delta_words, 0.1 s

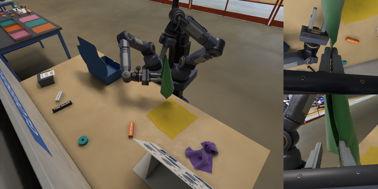R 78 682 848, 100 8 -2, -3 10 -99, 33. L 86 504 820, -32 94 -13, 25 -5 -97, 2. Base. Camera 1675, -4 70 71, 100 6 0

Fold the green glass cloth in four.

R right 5 down 1 near 1 tipaway 0 L right 0 close 2 B500500500
